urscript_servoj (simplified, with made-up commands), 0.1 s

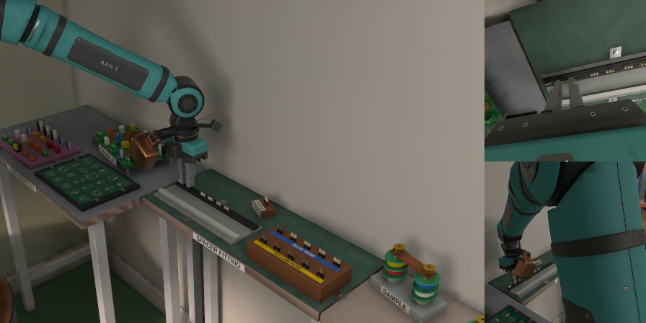R joints -22 17 105 0 58 154, 718 265 35, 0 0 -100, 74 -67 0, 14. Base. Camera 959 -1019 764, -7 88 -46, 100 8 1
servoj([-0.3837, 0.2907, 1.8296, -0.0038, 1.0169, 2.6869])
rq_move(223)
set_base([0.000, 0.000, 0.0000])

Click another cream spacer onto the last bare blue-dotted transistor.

servoj([-0.3454, 0.2923, 1.7765, -0.0031, 1.0677, 2.6483])
rq_move(236)
set_base([0.000, 0.000, -0.0003])
